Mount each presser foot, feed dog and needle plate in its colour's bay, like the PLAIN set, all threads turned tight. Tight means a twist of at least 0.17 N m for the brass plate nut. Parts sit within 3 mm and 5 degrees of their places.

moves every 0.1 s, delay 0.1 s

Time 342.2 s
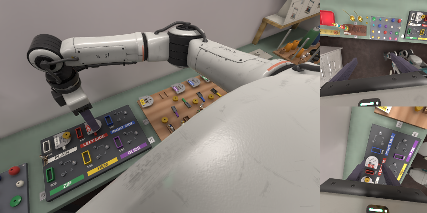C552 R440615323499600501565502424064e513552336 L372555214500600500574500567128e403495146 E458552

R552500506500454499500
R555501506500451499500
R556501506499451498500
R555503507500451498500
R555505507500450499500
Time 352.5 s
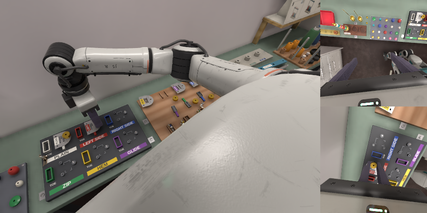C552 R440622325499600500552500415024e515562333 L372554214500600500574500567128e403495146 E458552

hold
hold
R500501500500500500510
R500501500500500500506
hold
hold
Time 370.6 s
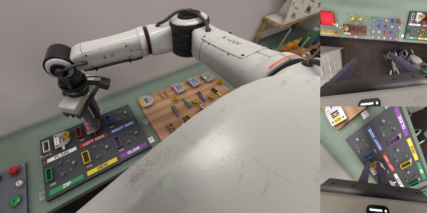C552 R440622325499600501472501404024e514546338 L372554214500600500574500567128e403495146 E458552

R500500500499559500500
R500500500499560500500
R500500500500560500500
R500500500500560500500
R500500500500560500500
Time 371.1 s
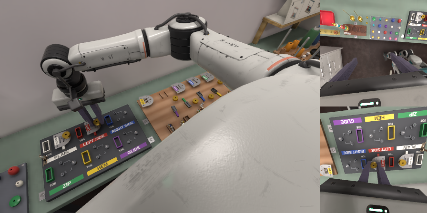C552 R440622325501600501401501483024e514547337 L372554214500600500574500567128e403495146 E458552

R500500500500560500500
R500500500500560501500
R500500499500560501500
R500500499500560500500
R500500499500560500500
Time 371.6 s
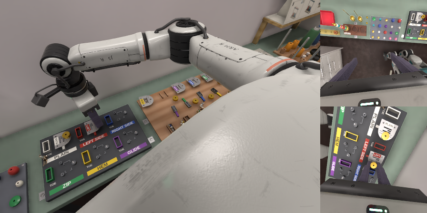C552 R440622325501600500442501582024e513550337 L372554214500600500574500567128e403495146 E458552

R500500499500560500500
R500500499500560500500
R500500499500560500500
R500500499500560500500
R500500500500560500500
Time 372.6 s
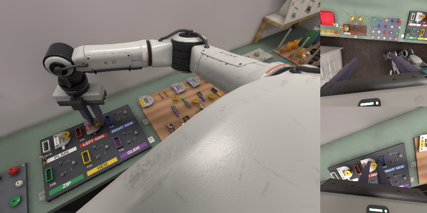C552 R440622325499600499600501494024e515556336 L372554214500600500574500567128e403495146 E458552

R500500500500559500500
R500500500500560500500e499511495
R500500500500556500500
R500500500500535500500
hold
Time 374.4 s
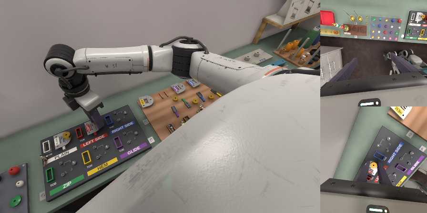C552 R440623325499600499584501446030e515560335 L372555214500600500574500567128e403495146 E458552

R500500500500440500500
R500500500500440500500
R500500500500441500500
R501500500500441500500
R500500500500440500500
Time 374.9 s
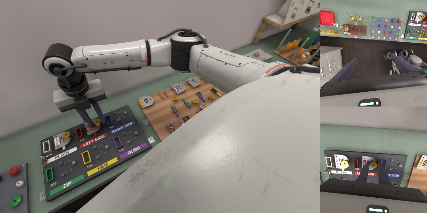C552 R440623325500600499586500552030e514555336 L372555214500600500574500567128e403495146 E458552

R500500500500440500500
R500500500500440500500
R500500500500440500500
R500500500500440500500
R500500500499440500500
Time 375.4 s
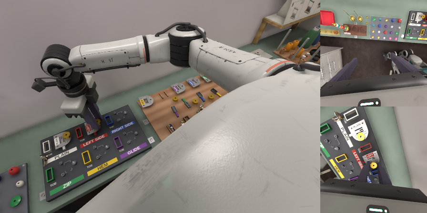C552 R440623325501600500490500600030e514552336 L372555214500600500574500567128e403495146 E458552

R500500501499440500500
R500500501500441500500
R500500500500441500500
R500499500500440500500
R500500500500440500500
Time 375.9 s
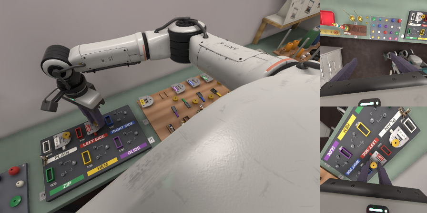C552 R440623325501600501406500535030e513549337 L372555214500600500574500567128e403495146 E458552

R500500500500440500500
R500500500500440500500
R500500500500440500500
R500500500500440500500
R500500500500441500500
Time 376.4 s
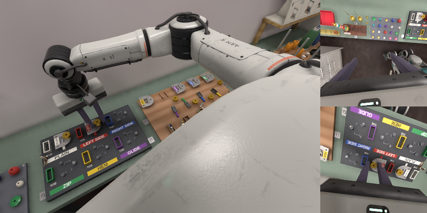C552 R440623325499600501428500430030e514547337 L372555214500600500574500567128e403495146 E458552

R500500500500445500495
R500500500500465500500
R500500500500487500500
R500500500501498500495
hold
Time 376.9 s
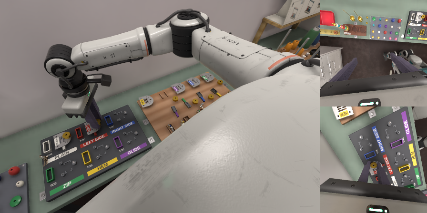C552 R440623325498600500496500400025e515546338 L372555214500600500574500567128e403495146 E458552

hold
R500500500500504500500
R500500500500525500495
R500500500500548500500
R500500500500558500500
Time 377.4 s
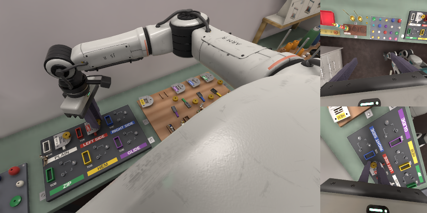C552 R440623325498600501481500402024e515546338 L372555214500600500574500567128e403495146 E458552

R500500500500559500500
R500500500500560500500
R500500500500560500500
R500500500500560500500
R500500500500560500500
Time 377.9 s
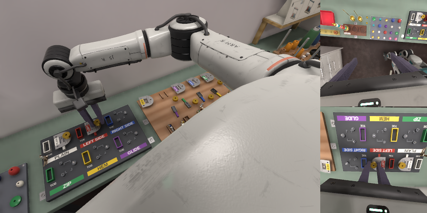C552 R440623325500600502404500473024e514548337 L372555214500600500574500567128e403495146 E458552

R500500500500560500500
R500500499500560500500
R500500499500560500500
R500500499500560500500
R500500499500560500500
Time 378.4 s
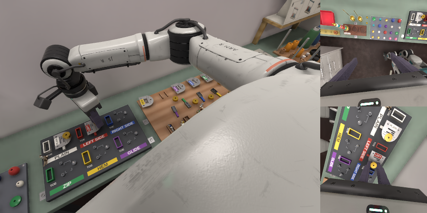C552 R440623325501600501434500575024e513550336 L372555214500600500574500567128e403495146 E458552

R500500499500560501500
R500500499500560501500
R500500499500560500500
R500500499500560500500
R500500500500560500500
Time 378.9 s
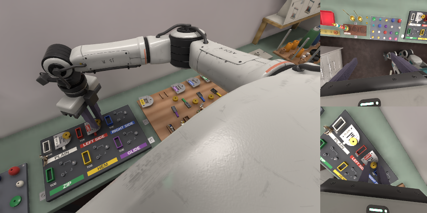C552 R440623325501600499540500592024e514553336 L372555214500600500574500567128e403495146 E458552

R499500500500560500500
R499500500500560500500
R499500500500560500500
R499500500500560500500
R500500500500560500500
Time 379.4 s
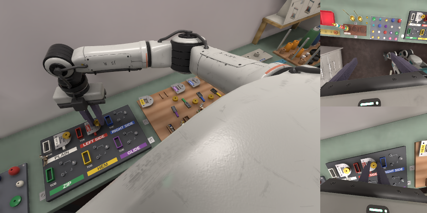C552 R440623325500600499600500504024e515557335 L371555214500600500574500567128e403495146 E458552

R500500500500560500500
R500500500500559500500
R500500500500555500500
R500500500500535500500
R500500500500513500500
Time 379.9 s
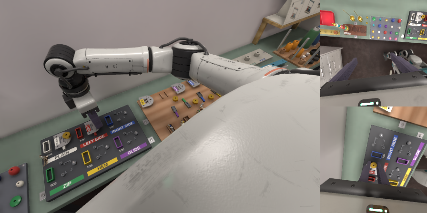C552 R440623325499600500549500413024e515561334 L372555214500600500574500567128e403495146 E458552

hold
hold
R500500500500500500510
R500500500500500500506
hold
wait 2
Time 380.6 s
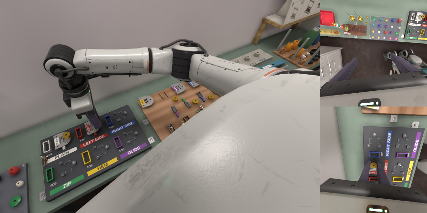C552 R440623325499600500539500408032e515562334 L372555214500600500574500567128e403495146 E458552

hold
R500500500500496500500
R500500500500475500500
R500500500500453500500
R500500500500443500500
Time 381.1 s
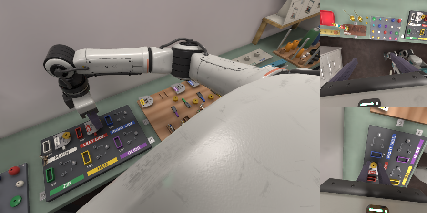C552 R440623325499600500561500421030e515561334 L372555214500600500574500567128e403495146 E458552

R500500500500440500500
R500499500500440500500
R500500500500440500500
R500500500500440500500
R500500500500440500500
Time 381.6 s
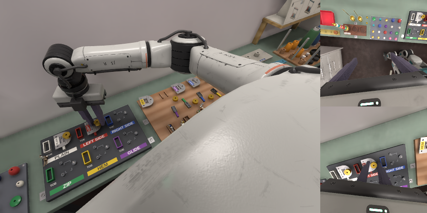C552 R440623325500600499598500520030e515557335 L372555214500600500574500567128e403495146 E458552

R500500500500440500500
R500500500500445501495
R501500499499465500500
hold
R500500500500498500495
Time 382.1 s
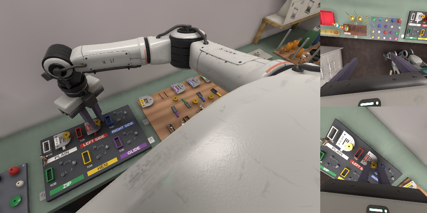C552 R440623325501600499548501588025e514554336 L372555214500600500574500567128e403495146 E458552

R499500500
R499500500500500500495
R499500500500504500500
R499500500500524500500
R499500500500545500500
R499500500500555500500
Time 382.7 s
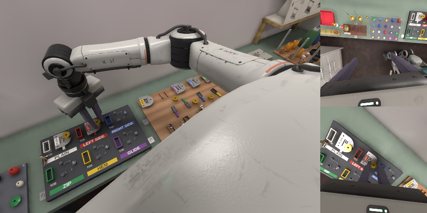C552 R440623325501600499559501580024e514554336 L372555214500600500574500567128e403495146 E458552

R499500500500558500500
R499500500500559500500
R499500500500558500500
R499500500500558500500
R499500500500554500500
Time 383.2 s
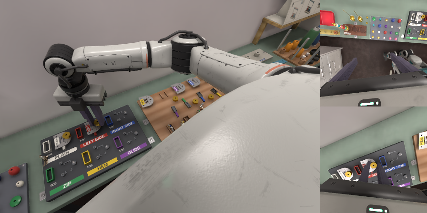C552 R440623325500600499599500490024e515557335 L372555214500600500574500567128e403495146 E458552

R500500500500535500500
hold
hold
R500500500
R500500500500504500500
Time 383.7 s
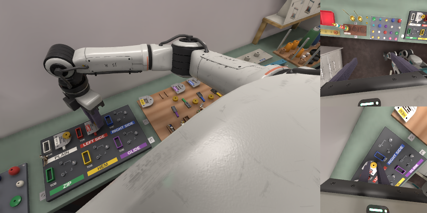C552 R440623325499600499582500442024e515559335 L372555214500600500574500567128e403495146 E458552

R500500500500515500500
R500500500500524500500
R500500500500519500500
hold
hold
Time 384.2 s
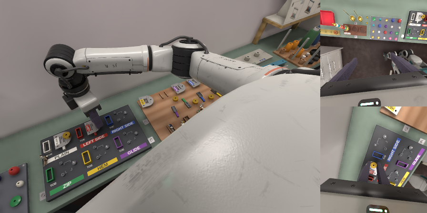C552 R440623325499600499566500425024e515560334 L372555214500600500574500567128e403495146 E458552

hold
R500500500500501500510
R500500500500501500507
hold
hold
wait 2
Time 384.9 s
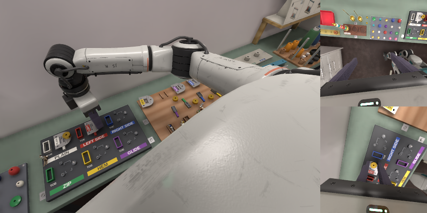C552 R440623325499600499564500423031e515560334 L372555214500600500574500567128e403495146 E458552

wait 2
R500495500
R501489500500499500500
R506481500500496500500
R515478500500491500488
R530485499500482500500
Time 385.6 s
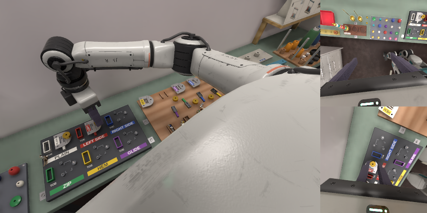C552 R442617325499600499567501426031e516558335 L372555214500600500574500567128e403495146 E458552

R545495498500474500500
R555500498500468499500
R560501498500465499500
R562503497500464499500
R563505497500464499500
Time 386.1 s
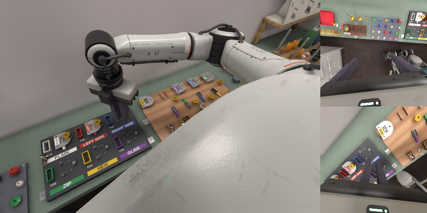C552 R468615324498600500596501472019e539556342 L372555214500600500574500567128e403495146 E458552

R563507497500464499500
R561508498500464499500
R554509498500468499500
R546508498499473499500
R530505499499482499500
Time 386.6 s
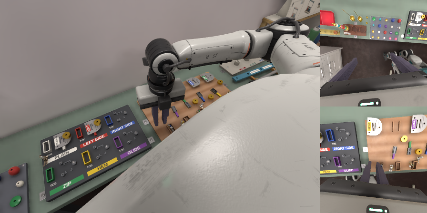C552 R500618323499600500594501534019e572551339 L372555214500600500574500567128e403495146 E458552

R515503499500491499500
R506502500500496499500
hold
hold
hold
R500502500
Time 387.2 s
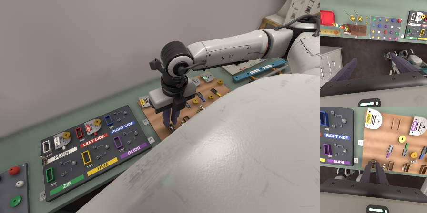C552 R506620323500600500588500547019e581548336 L372555214500600500574500567128e403495146 E458552

R500504500
R500508500
R500511500
R499509500
R499505500
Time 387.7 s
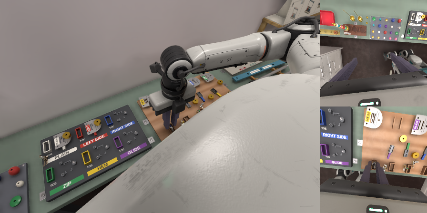C552 R506623323500600500588500547019e581549336 L372555214500600500574500567128e403495146 E458552

R500502500
hold
hold
R500500500500500500495
hold
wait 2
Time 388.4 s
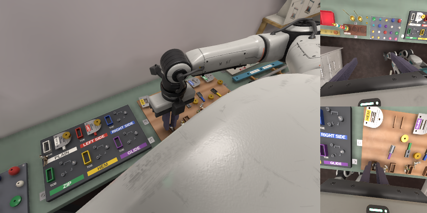C552 R506624323500600500588500547019e580550336 L372555214500600500574500567128e403495146 E458552

R500500500500500500496
hold
R500500500500500500497
hold
hold
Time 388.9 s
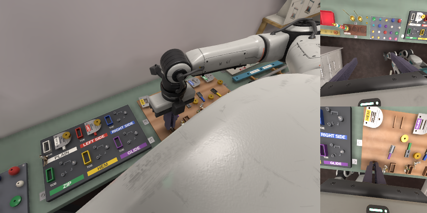C552 R506624323500600500588500547009e580550336 L372555214500600500574500567128e403495146 E458552

hold
R500495500
R500489500
R498478500
R495470501
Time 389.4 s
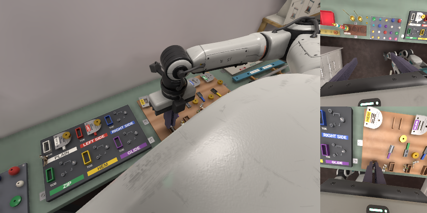C552 R506621323500600500588500547008e580549336 L372555214500600500574500567128e403495146 E458552

R483473502
R469482504499499499500
R453491507498499499500
R442497508497499499500e438509514
R437500508498498498500
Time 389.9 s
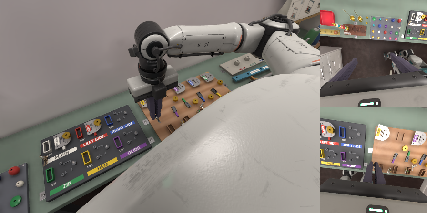C552 R490610325501600498588501548008e566550341 L372555214500600500574500567128e403495146 E458552

R436500508498498499500
R436500508498498500500
R438501509498498500500
R446502508499499500500
R457505506500499500500
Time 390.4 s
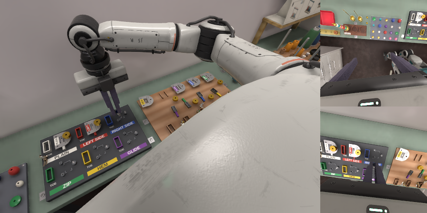C552 R456610329504600492586500551008e531552342 L371555214500600500574500567128e403495146 E458552

R474513505
R489520503500500501500
R497519502500500501500
R499512501
R500506500
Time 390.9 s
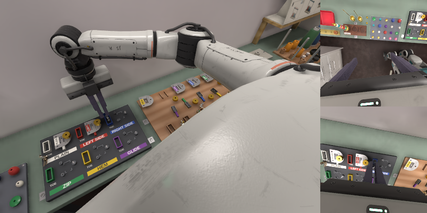C552 R446617331505600492586500552008e518554338 L372555214500600500574500567128e403495146 E458552

hold
hold
hold
R500501501
R500502501501499500500
R501504500
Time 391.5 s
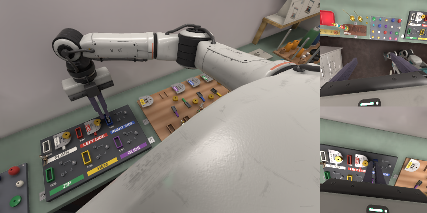C552 R447619331504600492586500552008e519555338 L372555214500600500574500567128e403495146 E458552

R500505500
R499504501
R499503502
R501503502502500501500
R503503501503500502500
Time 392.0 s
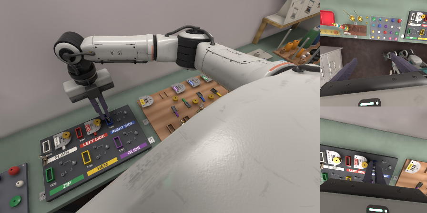C552 R446621331504600493585500552008e519555337 L372555214500600500574500567128e403495146 E458552

R503503500504500503500
R501504500505500503500
R500503499
R499502499502500501500
hold
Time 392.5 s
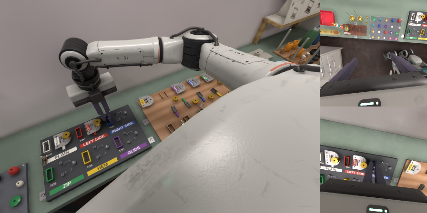C552 R447622331500600500585500552008e522556338 L372555214500600500574500567128e403495146 E458552

hold
hold
R500500500500500500507
hold
hold
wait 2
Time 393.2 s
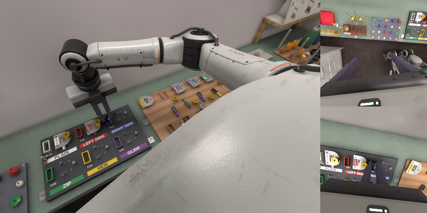C552 R447623331499600501585500552015e522556338 L372555214500600500574500567128e403495146 E458552

hold
R500500500500500500495
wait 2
R500500500500500500497
hold
R499500500
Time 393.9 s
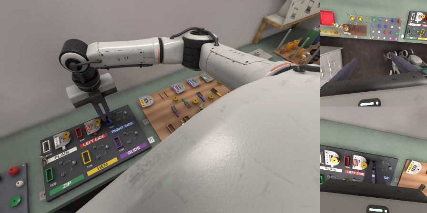C552 R447623331500600501585500552009e522556338 L372555214500600500574500567128e403495146 E458552

hold
R500500500500500500497
hold
hold
hold
R500500500499500500507
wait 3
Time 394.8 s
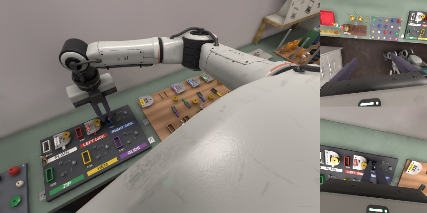C552 R447623331500600500585500552015e522556338 L372555214500600500574500567128e403495146 E458552

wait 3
R500500500500500500497
hold
R500500500500500500496
hold
R500500500500500500497
